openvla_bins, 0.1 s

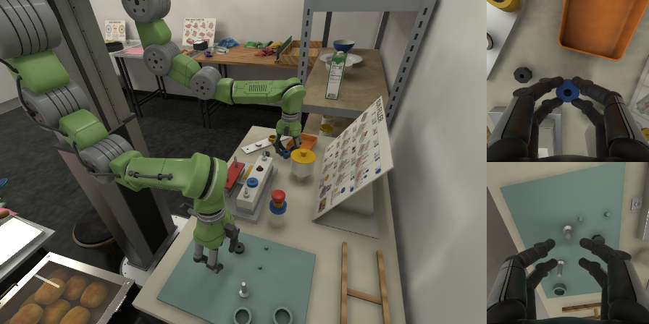R -58 225 590, 5 78 62, 49 -56 67, 37, tips 18 -27 147, 18 26 147, -18 26 147, -18 -26 146. L 175 -42 979, 3 78 62, 93 20 -30, 11, tips 19 13 146, 18 -14 145, -18 -14 146, -18 13 145. Camera 633, -5 -78 -62

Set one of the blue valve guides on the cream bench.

128 128 128 128 128 128 75 128 128 128 128 128 128 128 128 128 128 128 128 128 132 131 128 128 128 0 128 128 128 128 128 128 128 128 128 128 128 128
